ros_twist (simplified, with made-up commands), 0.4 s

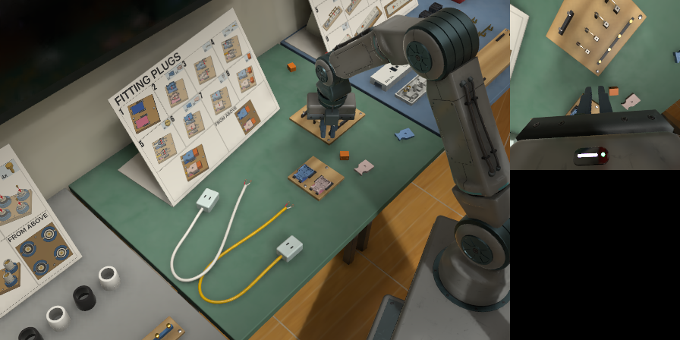R 481 -233 827, 4 -7 -100, -91 -42 0, 12. Base. Camera 147 788 1932, 30 -57 -76, -90 -44 -2

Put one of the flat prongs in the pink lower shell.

twist: {linear: {x: 0.065, y: -0.202, z: -0.005}, angular: {x: -0.12, y: -0.11, z: 1.32}}
gripper: {position: 0.012}
cmd_vel: {linear: {x: 0.000, y: 0.000}, angular: {z: 0.000}}
